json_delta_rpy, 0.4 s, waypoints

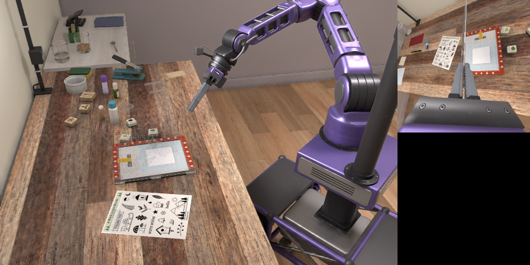R 402 292 193, 10 71 -70, 72 -54 -44, 3. Camera -277 990 795, 55 -60 -58, -73 -68 0

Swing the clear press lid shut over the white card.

{"arm": {"position": {"x": 51.1, "y": -34.4, "z": -49.4}, "rotation": {"roll": 7.5, "pitch": 16.3, "yaw": -1.7}, "grip": 0.05}}
